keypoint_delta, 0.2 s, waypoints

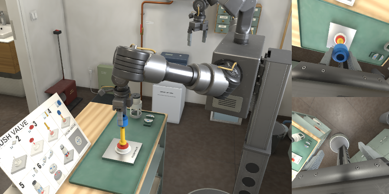R 304 456 1536, 0 100 0, 80 0 60, 110. L -90 650 1000, 0 100 0, 22 0 97, 46. Camera 838, 1 47 88, 100 -2 0

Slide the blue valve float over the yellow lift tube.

R499500499500500500500499500 L499507499497500490502500510
